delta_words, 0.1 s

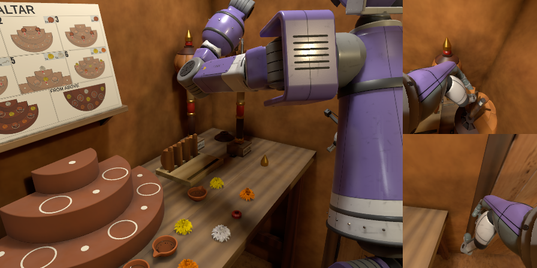R 509 494 1054, -26 91 31, 77 0 64, 30, tips 16 16 107, 16 78 108, 6 43 74, -10 40 66. L 119 120 1198, 40 74 54, 86 -10 -49, 3, tips 16 -34 124, 17 -57 126, 7 -45 63, -10 -43 56. Base. Camera 562, -1 37 93, 100 2 0

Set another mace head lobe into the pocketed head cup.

R right 0 open 1t499501500i500500500m500500500r500500500 L right 6 away 5 tipnear 1 cw 8 tipleft 1 close 2t502486495i502516494m500500501r500501500 B500500500
